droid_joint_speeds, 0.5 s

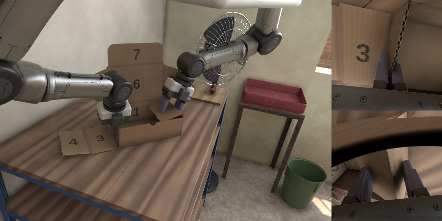R joints 16 40 -79 117 21 -58 95, 230 -85 916, 11 36 -92, -27 -89 -38, 52. L joints 27 35 -91 107 13 -68 70, 287 113 877, 25 -7 -97, -28 -96 0, 3. Torso joints 591. Base. Camera -322 477 1329, 63 -62 -47, -67 -74 8

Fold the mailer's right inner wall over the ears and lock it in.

[0.12, -0.22, -0.09, -0.14, 0.09, -0.60, 0.05, 0.66, 0.00, 0.00, 0.00, 0.00, 0.00, 0.00, 0.00, 0.97, 0.000, 0.000, 0.000, 0.000]
